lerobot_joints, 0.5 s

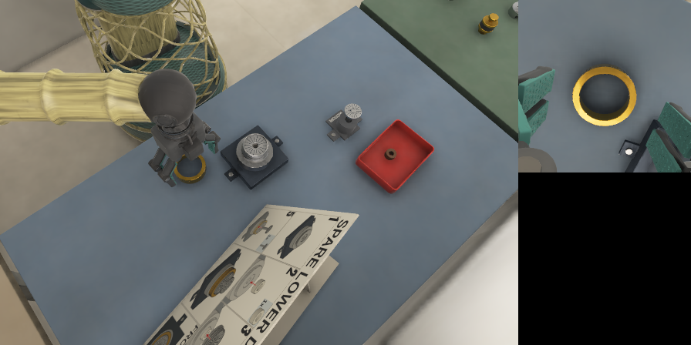R joints 101 45 86 102 99 92 -133, 751 -185 51, 0 0 -100, -17 99 0, 101. Torso joints 436. Camera 1093 -262 776, -30 24 -92, 55 84 4
{"j1.pos": 101.2, "j2.pos": 45.1, "j3.pos": 86.0, "j4.pos": 101.7, "j5.pos": 98.6, "j6.pos": 92.4, "j7.pos": -133.4, "grip.pos": 90, "t1.pos": 436.4}

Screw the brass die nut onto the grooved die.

{"j1.pos": 99.7, "j2.pos": 45.3, "j3.pos": 84.9, "j4.pos": 102.2, "j5.pos": 97.2, "j6.pos": 90.5, "j7.pos": -133.2, "grip.pos": 76, "t1.pos": 436.4}
